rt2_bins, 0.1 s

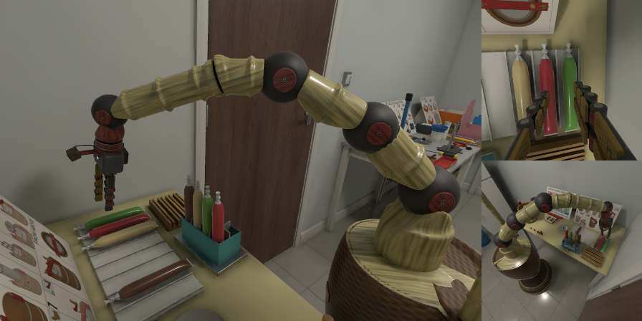R 878 59 119, 24 -10 -97, 75 -61 24, 37. Base. Camera 392 662 540, 15 -92 -37, -98 -19 7

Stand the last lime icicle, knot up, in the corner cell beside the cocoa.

0 134 127 122 123 129 127 183 128 128 128
